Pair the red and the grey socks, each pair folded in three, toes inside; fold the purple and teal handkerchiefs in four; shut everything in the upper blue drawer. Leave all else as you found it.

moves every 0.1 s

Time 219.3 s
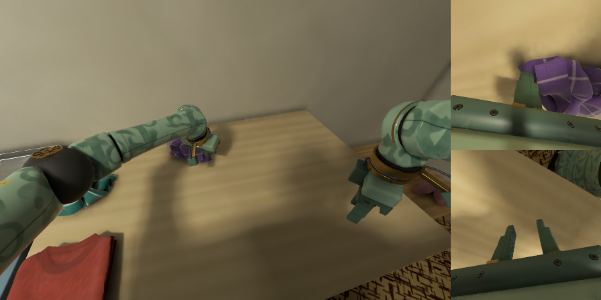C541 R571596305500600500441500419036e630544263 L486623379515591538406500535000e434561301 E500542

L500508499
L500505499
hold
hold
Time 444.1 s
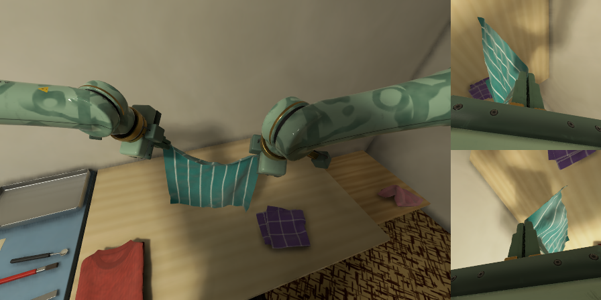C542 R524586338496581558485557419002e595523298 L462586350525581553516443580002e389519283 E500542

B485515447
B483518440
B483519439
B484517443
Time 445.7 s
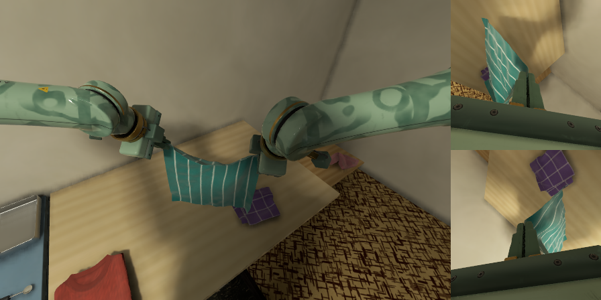C541 R524586338496581558485557419002e596523297 L462586350525581553516443580002e390519285 E500542

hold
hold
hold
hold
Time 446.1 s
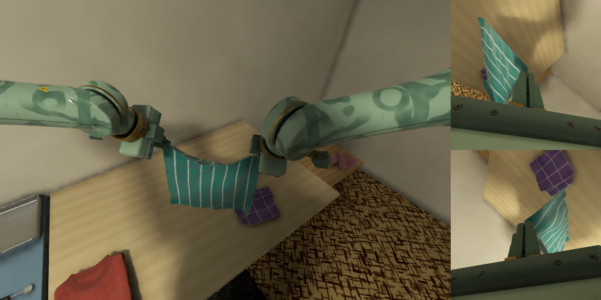C541 R525586338496581558485557419002e596523297 L462586350525581553516443580002e390519285 E500542

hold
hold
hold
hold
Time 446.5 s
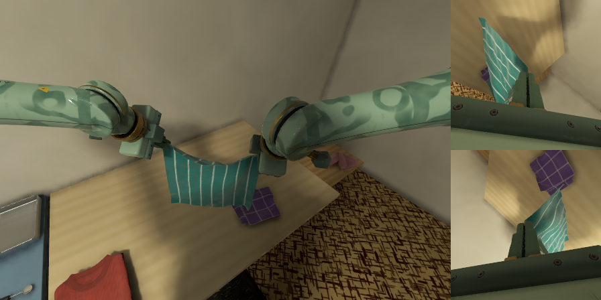C541 R525586338496581558485557419002e596523297 L462586350525581553516443580002e390519285 E500542

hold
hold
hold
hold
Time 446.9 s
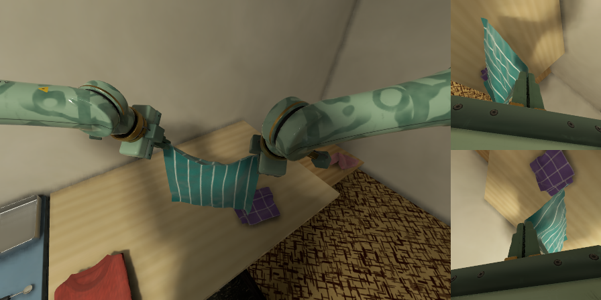C541 R525586338496581558485557419002e596523297 L462586350525581553516443580002e390519285 E500542

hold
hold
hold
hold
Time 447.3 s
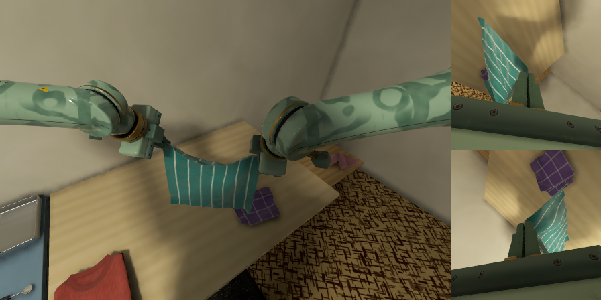C541 R525586338496581558485557419002e596523297 L462586350525581553516443580002e390519285 E500542

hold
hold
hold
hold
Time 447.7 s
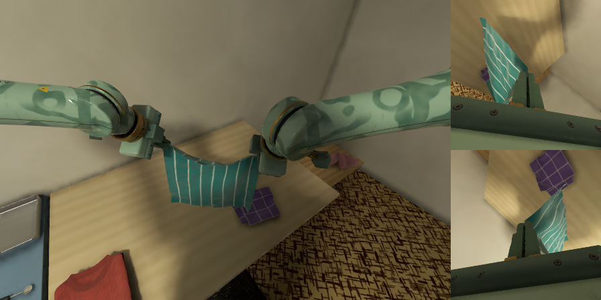C541 R525586338496581558485557419002e596523297 L462586350525581553516443580002e390519285 E500542

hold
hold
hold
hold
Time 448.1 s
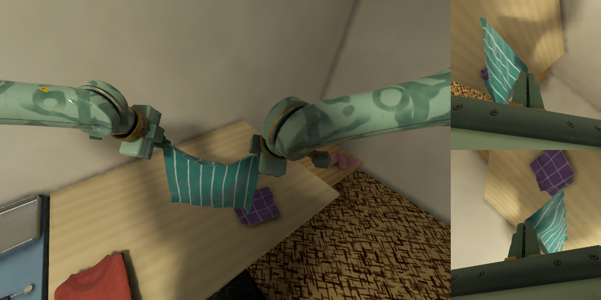C541 R525586338496581558485557419002e596523297 L462586350525581553516443580002e390519285 E500542

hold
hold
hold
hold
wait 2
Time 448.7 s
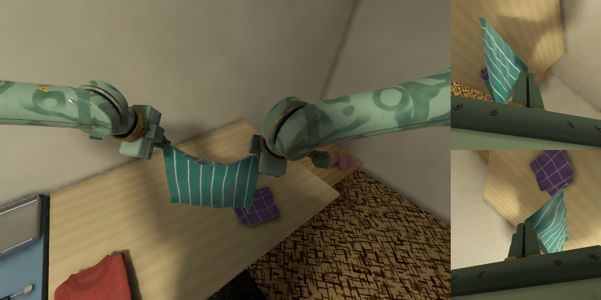C541 R525586338496581558485557419002e596523297 L462586350525581553516443580002e390519285 E500542

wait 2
E501501
E509514
E522534
E532549
E530545
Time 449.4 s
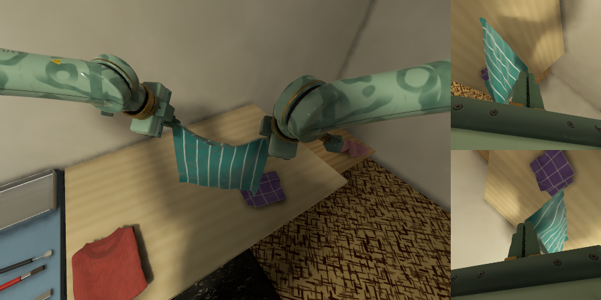C548 R532584337501581558479557421002e600520291 L471584354528581551521443579002e394516294 E504548

hold
hold
hold
hold
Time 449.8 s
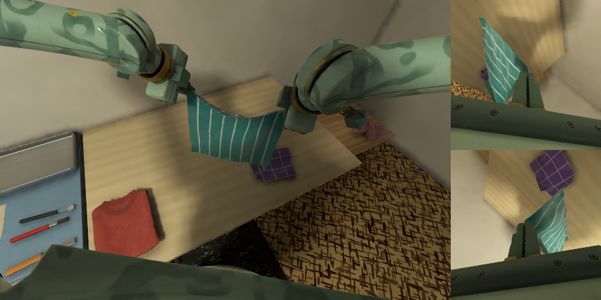C553 R539582336504581558474557422002e604518286 L479582357532581549526443577002e399514302 E508554

hold
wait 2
R491502491498503500500 L493501498498503501500
R482503483495507501500 L485503496495506502500
R478503481494508501500 L481504495494507502500
